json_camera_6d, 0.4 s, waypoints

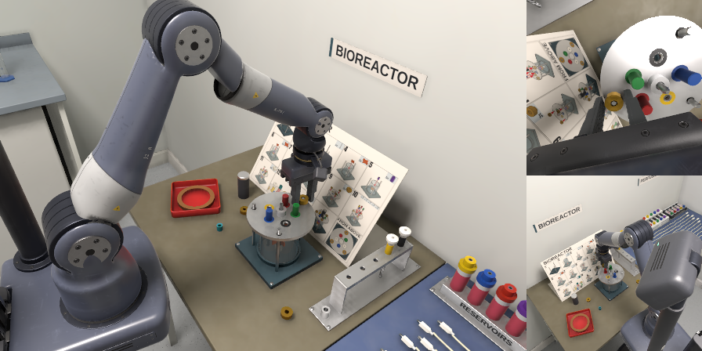R 97 57 950, -2 80 61, -87 28 -40, 32. Base. Camera 772, 2 -80 -60
{"arm": {"position": [0.097, 0.057, 0.950], "rotation": [0.487, 0.539, -0.688, -0.873, 0.278, -0.400], "gripper": 0.032}, "base": [0.000, 0.000, 0.000]}

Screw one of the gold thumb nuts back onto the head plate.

{"arm": {"position": [0.096, 0.057, 0.950], "rotation": [0.642, 0.476, -0.601, -0.767, 0.372, -0.524], "gripper": 0.032}, "base": [0.000, 0.000, 0.000]}
